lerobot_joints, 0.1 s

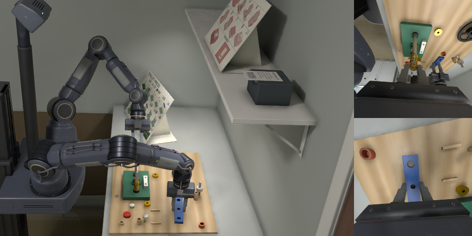R joints 16 61 29 73 -53 61 -54, 584 -192 24, 0 0 -100, -100 9 0, 35. L joints 23 32 45 113 -12 40 -65, 407 33 182, -1 -57 -82, 100 -1 0, 22. Torso joints 521. Base. Camera 354 -1588 1190, 12 88 -47, 99 -9 8
{"right_j1.pos": 15.8, "right_j2.pos": 61.3, "right_j3.pos": 28.5, "right_j4.pos": 73.4, "right_j5.pos": -53.2, "right_j6.pos": 61.4, "right_j7.pos": -54.2, "right_grip.pos": 32, "left_j1.pos": 23.4, "left_j2.pos": 32.3, "left_j3.pos": 44.8, "left_j4.pos": 112.7, "left_j5.pos": -12.3, "left_j6.pos": 39.8, "left_j7.pos": -65.2, "left_grip.pos": 20, "t1.pos": 520.7, "forward.pos": 0.0, "left.pos": 0.0, "turn_left.pos": 0.0}

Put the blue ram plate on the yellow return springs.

{"right_j1.pos": 15.9, "right_j2.pos": 61.3, "right_j3.pos": 28.5, "right_j4.pos": 73.4, "right_j5.pos": -53.2, "right_j6.pos": 61.4, "right_j7.pos": -54.2, "right_grip.pos": 23, "left_j1.pos": 23.2, "left_j2.pos": 34.4, "left_j3.pos": 43.0, "left_j4.pos": 113.6, "left_j5.pos": -14.0, "left_j6.pos": 37.1, "left_j7.pos": -65.6, "left_grip.pos": 15, "t1.pos": 520.7, "forward.pos": -0.1, "left.pos": -0.1, "turn_left.pos": 0.0}
